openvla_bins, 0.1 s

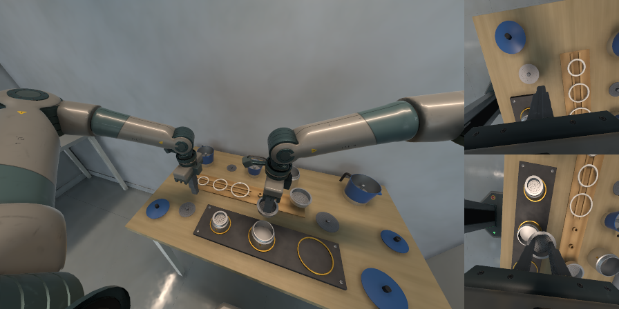R 124 177 540, 0 76 64, 31 -61 73, 34. L -158 156 663, 1 78 62, 31 -59 74, 0. Base. Camera 641, 0 -78 -63

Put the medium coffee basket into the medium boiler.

128 139 131 128 128 128 75 141 124 141 128 128 128 0 128 128 128
